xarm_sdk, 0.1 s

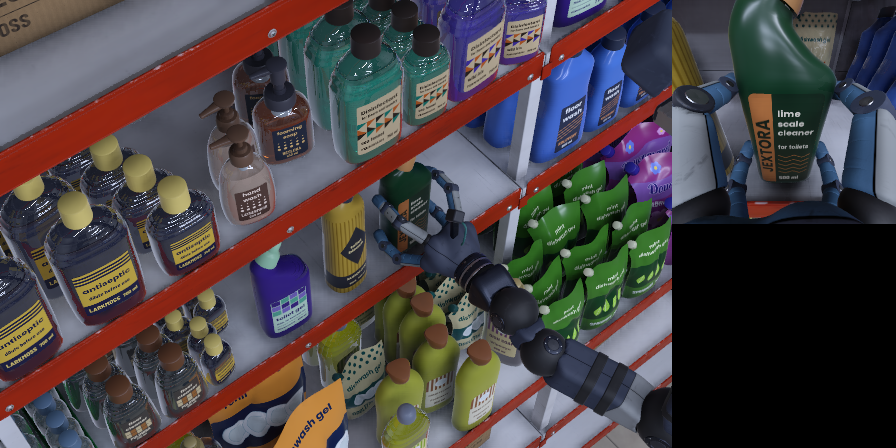R 567 93 1234, 100 -1 -3, -3 -71 -70, 117, tips 0 -68 147, 63 6 147, 4 65 148, -64 -4 148. Base. Camera -199 760 2628, 47 -33 -82, -61 -79 -4
arm.set_servo_cartesian([567.3, 93.2, 1233.6, -92.2, -45.5, -89.0])
arm.set_gripper_position(664)
arm.move_thumb(0.0, -68.0, 147.1)
arm.move_index(62.8, 6.3, 147.0)
arm.move_middle(4.0, 65.2, 147.5)
arm.move_ring(-63.6, -4.0, 147.6)
base.move(0.0, 0.0, 0.0)

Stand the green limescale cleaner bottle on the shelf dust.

arm.set_servo_cartesian([567.3, 93.2, 1234.6, -92.1, -45.3, -89.0])
arm.set_gripper_position(750)
arm.move_thumb(0.0, -76.0, 146.1)
arm.move_index(73.8, 2.3, 146.0)
arm.move_middle(1.0, 76.2, 146.5)
arm.move_ring(-74.6, -1.0, 146.6)
base.move(0.0, -0.1, 0.0)
